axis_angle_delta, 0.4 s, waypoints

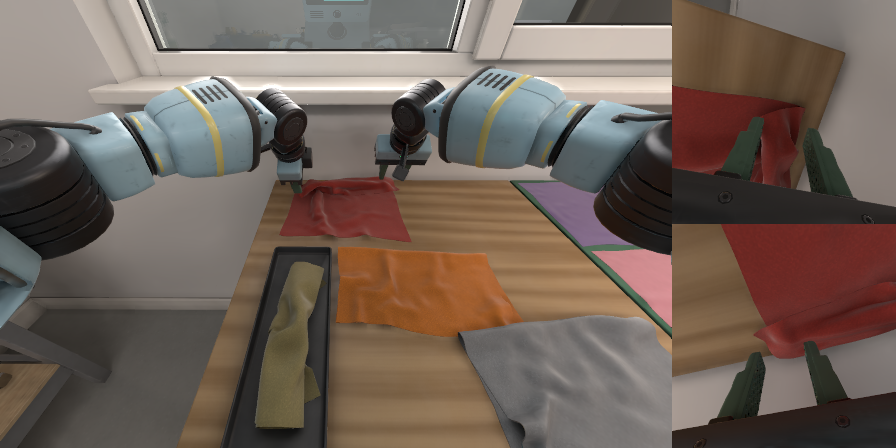R 774 -144 845, 47 0 -88, 1 100 1, 39. L 763 97 832, 46 1 -89, 89 1 46, 39. Base. Head 0 42. Camera 247 0 1148, 74 0 -67, 0 -100 0

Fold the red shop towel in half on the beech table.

right position: -1.6 0.0 4.2; rotation: 0.01 1.00 0.04 5.6
left position: -1.6 0.2 4.8; rotation: -0.38 0.41 0.83 15.6
base: 0.0 0.0 0.0
